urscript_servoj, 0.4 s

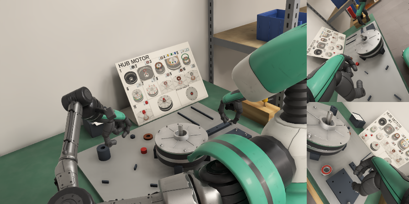R joints 88 82 -81 133 68 -58 35, 442 -213 104, 2 1 -100, 92 38 2, 19, tips 14 30 124, 24 64 126, 6 64 125, -10 40 66, -21 39 59. L joints 84 67 -60 100 111 -80 -39, 485 237 191, -1 0 -100, -31 95 0, 16, tips 17 -25 106, 17 -69 108, 6 -44 74, -10 -40 66, -21 -39 60. Torso joints 236. Base. Camera -269 554 742, 76 -46 -46, -56 -83 -9
servoj([1.5386, 1.4239, -1.4185, 2.3226, 1.1819, -1.0072, 0.6110]) # right
rq_move(205) # right
set_thumb([0.014, 0.030, 0.124]) # right
set_index([0.024, 0.064, 0.126]) # right
set_middle([0.006, 0.064, 0.125]) # right
set_ring([-0.010, 0.040, 0.066]) # right
set_little([-0.021, 0.039, 0.059]) # right
servoj([1.4646, 1.1652, -1.0411, 1.7485, 1.9444, -1.3882, -0.6771]) # left
rq_move(213) # left
set_thumb([0.017, -0.025, 0.106]) # left
set_index([0.017, -0.069, 0.108]) # left
set_middle([0.006, -0.044, 0.074]) # left
set_ring([-0.010, -0.040, 0.066]) # left
set_little([-0.021, -0.039, 0.060]) # left
set_torso([0.236])
set_base([0.000, 0.000, 0.0000])

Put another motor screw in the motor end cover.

servoj([1.4274, 1.5067, -1.4726, 2.1639, 1.3189, -0.7693, 0.2193]) # right
rq_move(204) # right
